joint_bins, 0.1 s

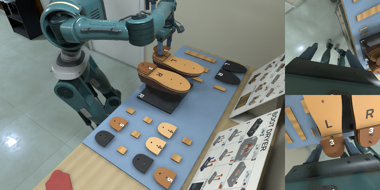R joints 101 25 -100 99 -81 83 -73, 444 -63 218, 0 0 -100, -56 -83 -1, 73. L joints 108 59 -95 121 -77 94 -100, 378 230 279, 1 1 -100, 30 -95 0, 92. Torso joints 432. Base. Camera 348 -972 786, -1 72 -70, 100 1 0

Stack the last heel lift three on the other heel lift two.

128 127 127 129 126 127 129 150 128 128 128 128 128 128 128 214 128 128 128 128
